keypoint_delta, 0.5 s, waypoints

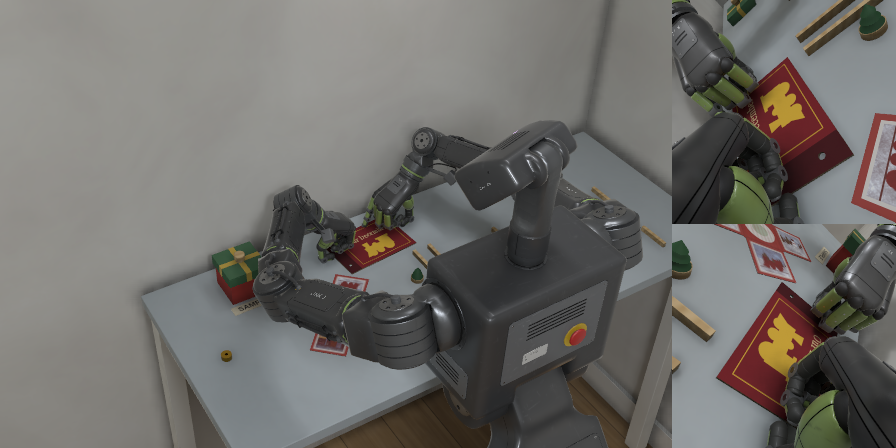R 126 1455 1706, -1 100 -2, -81 -2 -58, 0, tips 17 22 106, 19 31 83, 6 43 75, -10 40 66, -28 98 106. L 0 1455 1620, 1 100 2, -82 2 -57, 0, tips 17 -25 106, 19 -31 83, 6 -43 74, -10 -40 66, -22 -40 59. Base. Camera 2250, 0 64 77, 100 0 0

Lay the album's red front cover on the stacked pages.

R496501497496501497504501502t500500500i500501501m500500499r500500500l500500500 L505501504497501498504501503t500500501i500500500m500500499l500500499
